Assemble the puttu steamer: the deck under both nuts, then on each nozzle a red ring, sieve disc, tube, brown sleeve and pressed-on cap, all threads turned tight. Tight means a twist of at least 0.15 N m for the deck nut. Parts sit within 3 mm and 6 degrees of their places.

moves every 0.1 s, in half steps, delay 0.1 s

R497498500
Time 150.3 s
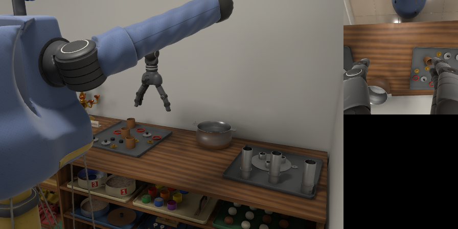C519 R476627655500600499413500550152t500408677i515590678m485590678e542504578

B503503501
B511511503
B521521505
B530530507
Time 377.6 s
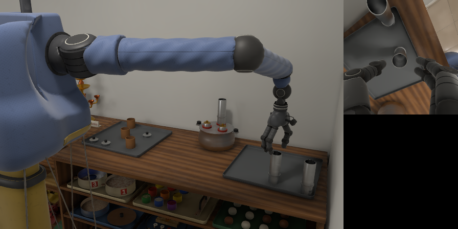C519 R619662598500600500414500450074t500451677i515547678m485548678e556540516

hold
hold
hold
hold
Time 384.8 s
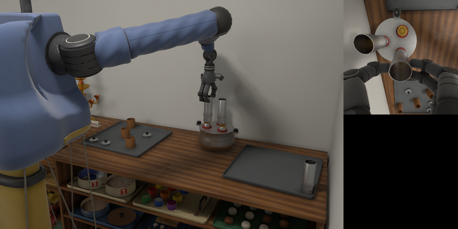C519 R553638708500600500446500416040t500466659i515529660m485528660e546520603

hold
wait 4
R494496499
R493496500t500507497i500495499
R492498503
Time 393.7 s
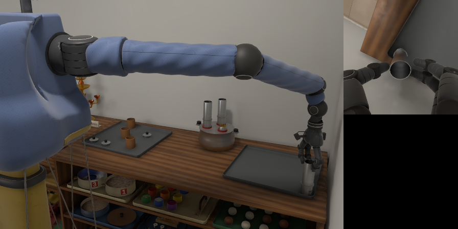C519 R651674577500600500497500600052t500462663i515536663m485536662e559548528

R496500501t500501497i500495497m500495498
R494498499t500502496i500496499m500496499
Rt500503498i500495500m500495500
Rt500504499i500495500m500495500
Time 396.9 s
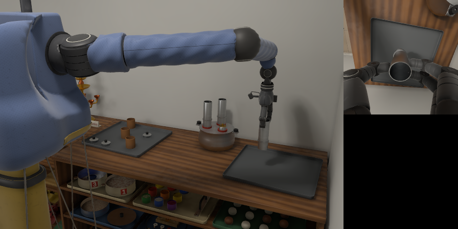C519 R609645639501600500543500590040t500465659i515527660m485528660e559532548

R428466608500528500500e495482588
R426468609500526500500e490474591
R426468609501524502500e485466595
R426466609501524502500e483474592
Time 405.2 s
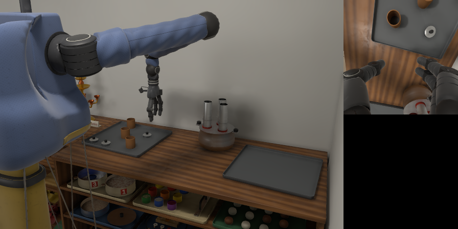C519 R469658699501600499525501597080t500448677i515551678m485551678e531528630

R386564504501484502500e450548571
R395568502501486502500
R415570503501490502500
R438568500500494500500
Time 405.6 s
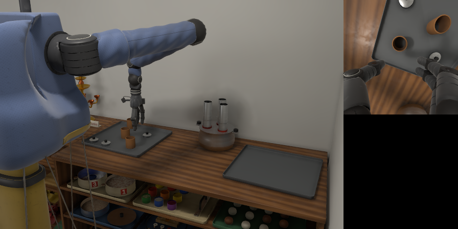C519 R444675700501600499513501599080t500448677i515551678m485551678e520539645

R464556499500496500500e481544524
R483544497e491530511
R496524498
hold
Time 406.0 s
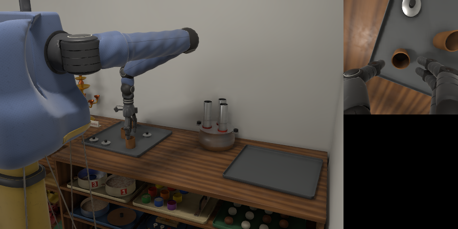C519 R439685700501600499511501599080t500448677i515551678m485551678e516545649

hold
hold
hold
hold
R497498500
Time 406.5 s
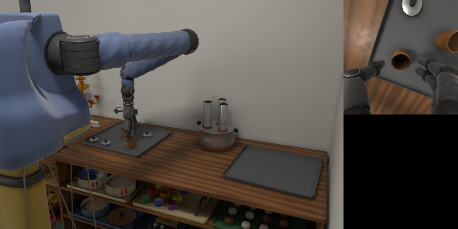C519 R439685700500600499511501599080t500448677i515551678m485551678e516545649

R498500501
hold
hold
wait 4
R496510501t500505499i500495499m500495499
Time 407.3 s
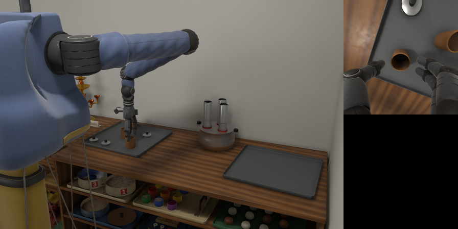C519 R439686701500600499511501599080t500448677i515551678m485550678e516546649

R496524501
R496536498t500505498i500495498m500495498
R497538500t500506493i500493493m500494493
R499534498t500505493i500494493m500495493
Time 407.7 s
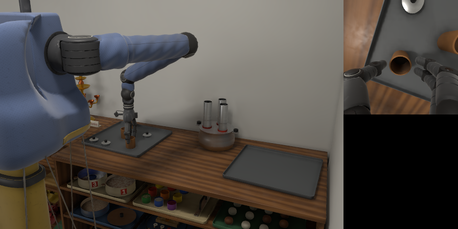C519 R439692701500600499511501599067t500454674i515544675m485544675e515551650

R499524498t500504493i500495493m500495493
R499514498t500504493i500496493m500496493e498508501
R497508500i500496492m500496492
R497502500t500502496i500496493m500496493
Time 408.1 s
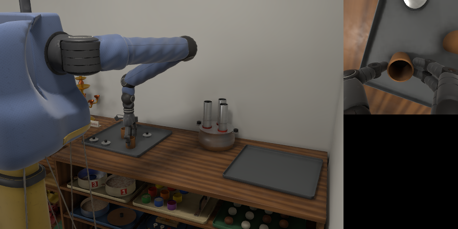C519 R439697701500600499511501599054t500460665i515537665m485537665e515553650

Rt500502497i500496495m500496495
Rt500502497i500496497m500495497
Rt500499503i500501500m500501500
Rt500503503i500499500m500498500
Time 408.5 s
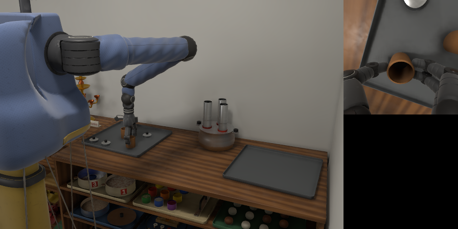C519 R439697701500600499511501599052t500460664i515534661m485534661e515554650

Rt500508501i500496499m500496499
Rt500512498i500493498m500493498
Rt500510498i500493498
Rt500510494i500491496m500491496
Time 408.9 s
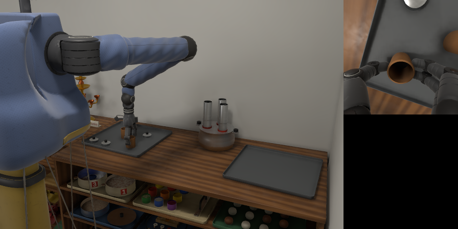C519 R439697701500600499511501599048t500463665i515534661m485534661e515554650

Rm500491497
Ri500492497m500492497
R497492500
R499484498
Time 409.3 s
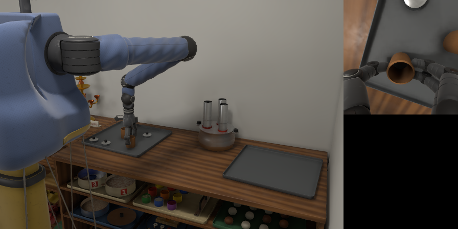C519 R439696701500600499511501599048t500463663i515533660m485533660e515553650

R502466499
R506450498
R523430498500504500500
R546418496500506500500
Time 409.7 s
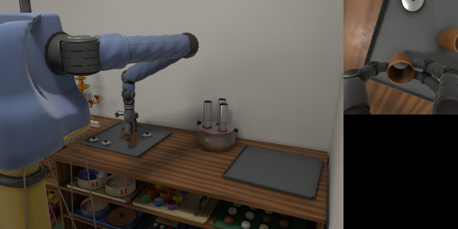C519 R443685700500600500513500599048t500463662i515533660m485533660e518547647

R571410495500510500500e547430449
R588412495500514500500
R598416495500516500500
R604424493497518500500
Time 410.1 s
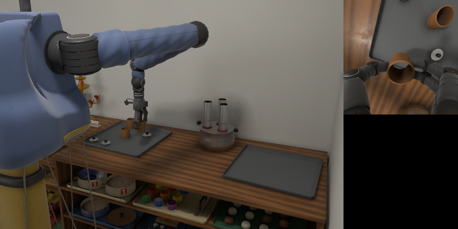C519 R460669700500600500522500598048t500463662i515533660m485533660e530534634

R608428495499520498500e546456427
R609430497500522500500e543458424
R610434494500524500500e538466427
R614436493499524498500e533472434
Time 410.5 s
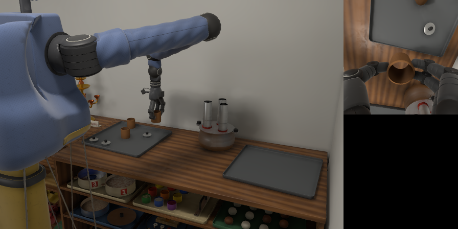C519 R487653699500600500539500592048t500463662i515533660m485533660e540525617

R614438493499526498500e530476436
R614438493499526498500e525476439
R614438493499526498500e522476442
R612438495500526497500e518482450
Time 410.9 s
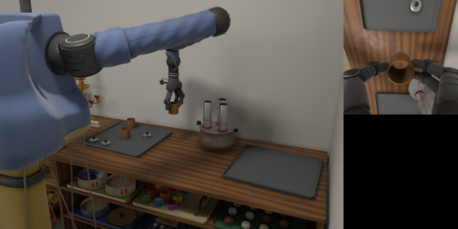C519 R512640698500600500556500583048t500463662i515533660m485533660e546519603

R612438495500526497500e516484454
R612438495500524500500e512486462
R617440494499524498500e508484467
R617444494500524497500e505486476
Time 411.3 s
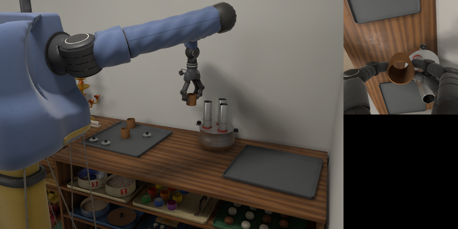C519 R534629697499600500569501573048t500463662i515533660m485533660e549515593

R617448494500522497500e496468488
R617454494499522498500e492466496
R611466496500520497500e494482505
R598484495500516497500e498506511
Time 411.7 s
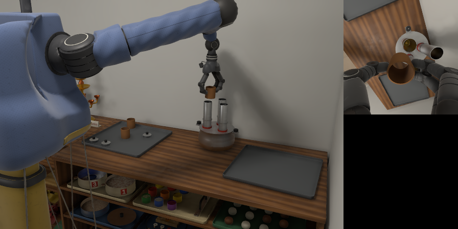C519 R560620696499600500580501561048t500463662i515533660m485533660e548509590

R575508494500510497500m500493499e501518514
R552528497500506497500e502526516
R526536498e502526516
R507534500e502526513
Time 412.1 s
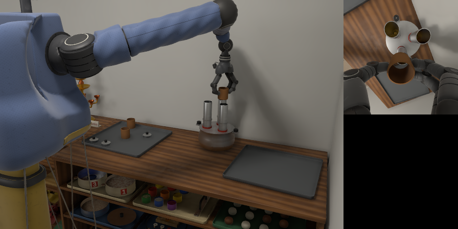C519 R573625696499600500583501556048t500463662i515533660m485533661e548512592

R497520500e501518512
R496506498
hold
hold
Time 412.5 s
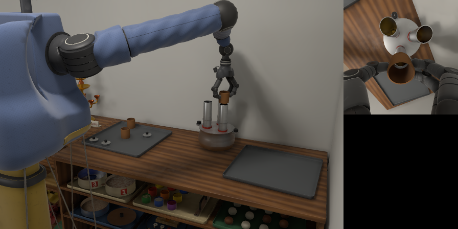C519 R573628696500600500583500556048t500463662i515533660m485533661e549513592

hold
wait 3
R494494499
R494494499500502500500
hold
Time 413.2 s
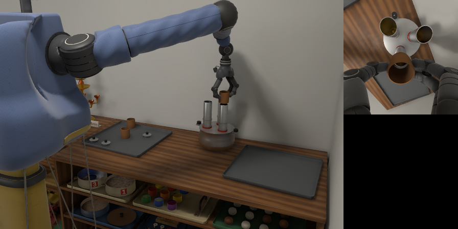C519 R573628696500600500583500556048t500463662i515533660m485533661e549513592

R496496498500500500500
hold
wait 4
R498498501499500498500
R498502501495500494500
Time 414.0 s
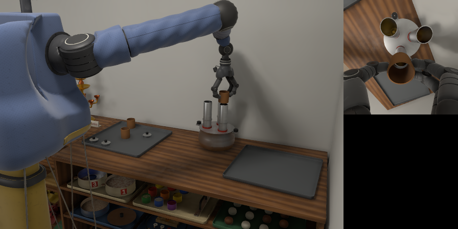C519 R573628696500600500583500556048t500463662i515533660m485533661e549513592

R497504502495500494500
R497506502
R497506500499500498500
R498508497
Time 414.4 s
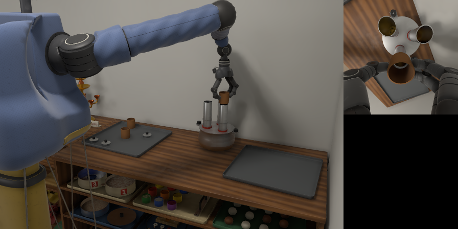C519 R573630696503600498583499556048t500463662i515533660m485533661e548514595

R496508498
R496508498
R496508498
R496508498
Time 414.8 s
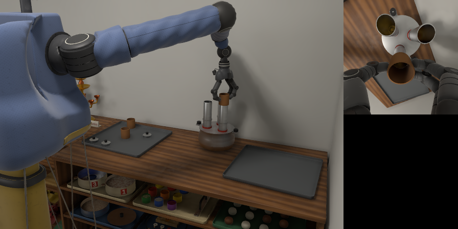C519 R573632696504600497583499556048t500463662i515533660m485533661e548515595

R497506500
hold
hold
hold
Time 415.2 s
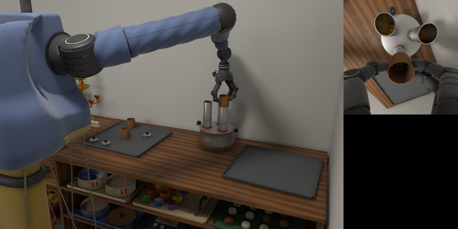C519 R573634696503600497583499556048t500463662i515533660m485533661e548516596

R496514498
R496534498t500511496i500494499e499522516
R496550498e500530517
R497554500e500532517
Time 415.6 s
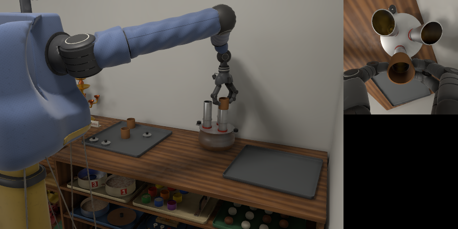C519 R573641696503600497583499556048t500463662i515533660m485533661e548519597

R496558498
R496556498
R498548497
R498536497e503542510
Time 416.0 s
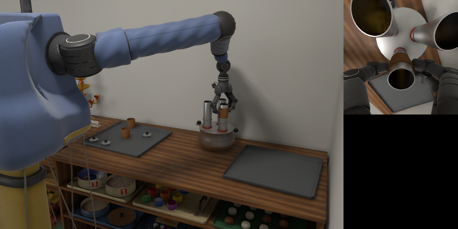C519 R573653696503600497583499556048t500463662i515533661m485534661e549525599

R496524498e504538505
R497514500e502532506
R496506498e500522507
hold
